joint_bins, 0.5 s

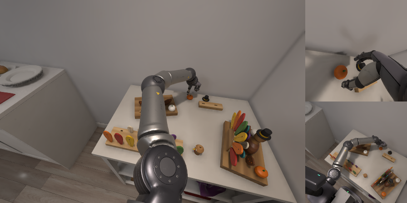R joints 109 69 -85 61 65 -38 12, -67 -753 923, 0 1 -100, -70 -71 -1, 64, tips 13 1 104, 20 77 105, 6 77 105, -9 33 56. Torso joints 780. Base. Head -78 45. Camera 65 -84 1455, 15 -69 -71, -98 -21 0

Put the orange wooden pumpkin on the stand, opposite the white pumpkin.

127 130 132 126 125 130 130 202 128 128 128 128 128 128 128 128 128 128 128 128 128 128 128 128 128 128
